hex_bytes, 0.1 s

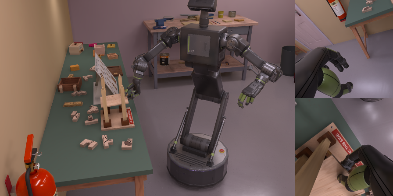R -165 802 1642, -78 50 -38, 45 87 20, 2, tips 15 38 123, 23 55 126, 7 55 125, -10 43 56, -22 42 51. L 513 746 1394, -13 99 6, 81 7 58, 33, tips 15 -23 124, 24 -71 125, 6 -71 125, -10 -40 66, -21 -39 59. Base. Camera 952, -1 44 90, 100 3 0

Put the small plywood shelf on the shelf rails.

80480C80C7EE80A803FFF8008008008008008008027F27F9800800800800800800800800800800800800A73800800800800800800800800800800800800800800800800800800
